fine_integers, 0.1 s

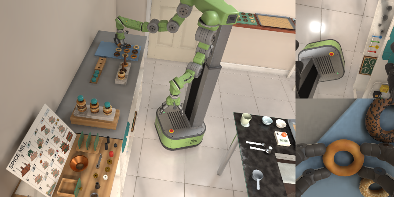R 540 -483 11, 0 0 -100, -42 91 0, 41, tips 19 -31 131, 18 27 130, -18 25 130, -18 -28 130. L 351 457 63, 0 0 -100, 97 -23 0, 126, tips 18 74 147, 18 -74 147, -18 -74 147, -18 74 147. Base. Camera 878 1526 1311, -22 -68 -70, -97 25 7
54048,-48288,1131,-6800,30632,-5,4148,1887,-3063,13107,1842,2685,12999,-1842,2520,13023,-1842,-2779,13044,35053,45661,6259,-24615,-19510,36,12610,1842,7400,14657,1842,-7408,14654,-1842,-7408,14654,-1842,7408,14653,0,0,0

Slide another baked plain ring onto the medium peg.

54215,-47187,3434,-6868,30617,-3,2578,1885,-2710,12980,1842,1899,12721,-1842,1830,12760,-1842,-1922,12736,35059,45653,6269,-24624,-19517,39,12610,1842,7401,14657,1842,-7408,14653,-1842,-7408,14653,-1842,7408,14653,-15,5,1
